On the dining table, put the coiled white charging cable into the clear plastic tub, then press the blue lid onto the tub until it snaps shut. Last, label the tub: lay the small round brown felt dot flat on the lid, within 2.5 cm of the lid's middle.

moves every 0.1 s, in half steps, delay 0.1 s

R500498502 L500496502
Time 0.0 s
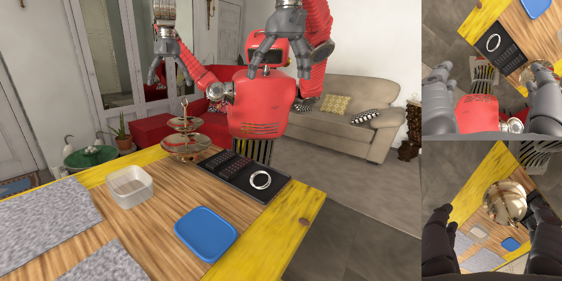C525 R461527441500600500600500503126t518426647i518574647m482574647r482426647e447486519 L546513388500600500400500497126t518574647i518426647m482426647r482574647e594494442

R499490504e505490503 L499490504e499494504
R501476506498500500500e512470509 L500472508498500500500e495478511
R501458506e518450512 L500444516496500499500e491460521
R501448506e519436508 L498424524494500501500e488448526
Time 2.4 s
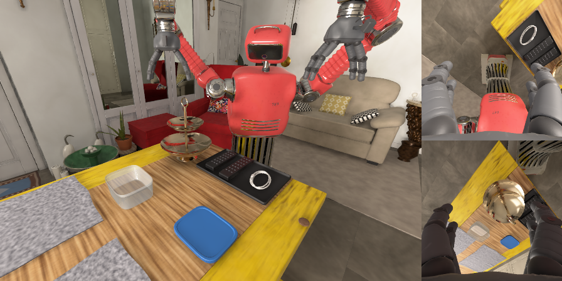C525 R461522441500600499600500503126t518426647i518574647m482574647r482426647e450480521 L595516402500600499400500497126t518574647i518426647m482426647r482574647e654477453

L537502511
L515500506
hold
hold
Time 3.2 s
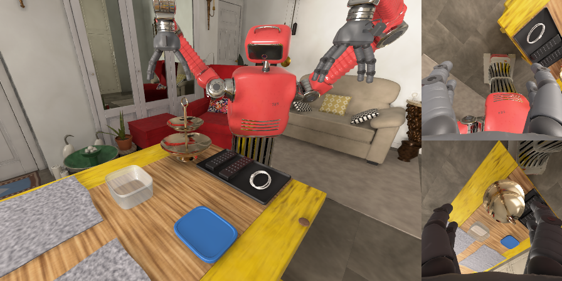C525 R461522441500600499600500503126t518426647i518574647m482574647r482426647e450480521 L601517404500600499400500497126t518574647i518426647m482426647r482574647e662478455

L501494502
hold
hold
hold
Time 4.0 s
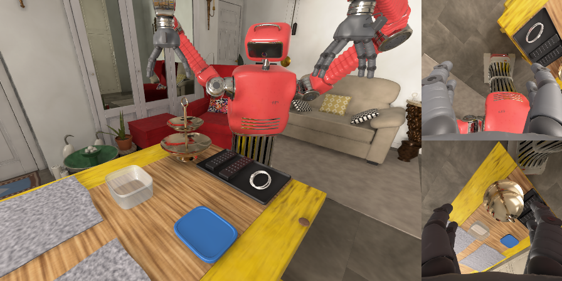C525 R461518442500600499600500503126t518426647i518574647m482574647r482426647e451477522 L601512404500600499400500497126t518574647i518426647m482426647r482574647e664482451

R500464500500500500500e514446501 L500464500e497518458
R499478498e513460499 L499480496e495506478
R500494498502500500500e509482498 L501496496
hold
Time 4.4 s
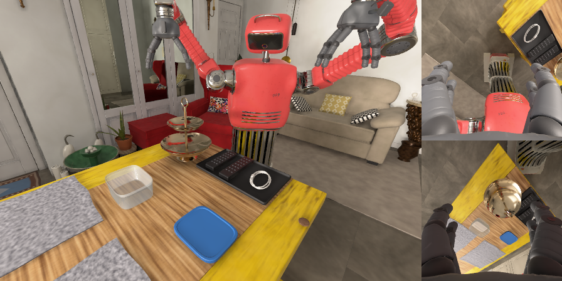C525 R461512441500600499600500503126t518426647i518574647m482574647r482426647e455466523 L602506404500600499400500497126t518574647i518426647m482426647r482574647e664485442

hold
hold
hold
R500496502
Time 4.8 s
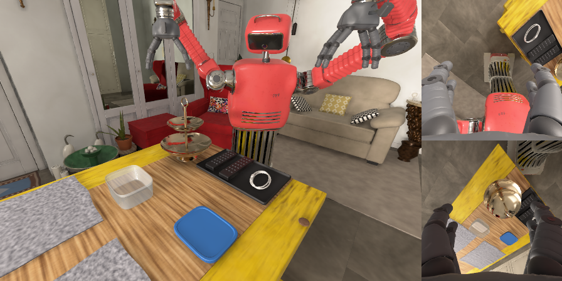C525 R461512441500600499600500503126t518426647i518574647m482574647r482426647e455465523 L602507404500600499400500497126t518574647i518426647m482426647r482574647e664486442

R496498501
R491498504498500500500
R484498507497498497500
R479498510495498497500
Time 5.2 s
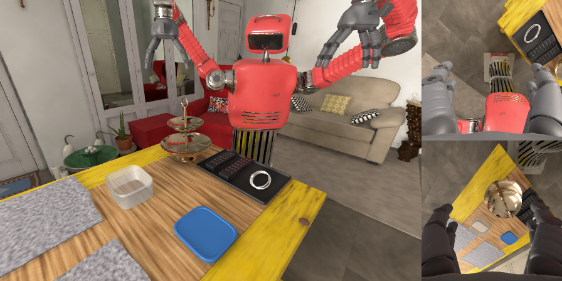C525 R460513442501600499600499503126t518426647i518574647m482574647r482426647e455466523 L602507404500600499400500497126t518574647i518426647m482426647r482574647e664486442

R473500510495498497500
R466500513495496497500e487518520
R462502514495494495500e485520519
R458506515493494494500e478526522
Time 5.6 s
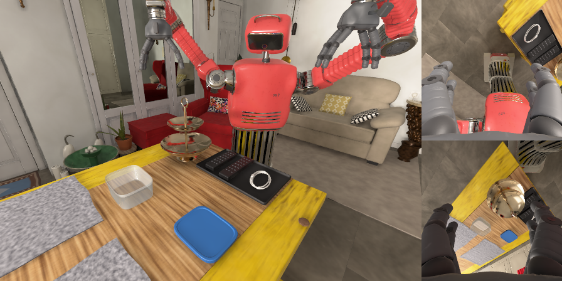C525 R453513444504600495600496506126t518426647i518574647m482574647r482426647e451470527 L602507404500600499400500497126t518574647i518426647m482426647r482574647e664486442

R453510516491494494500e476534525
R450514519491492494500
R448518519491490494500
R446522518492490492500
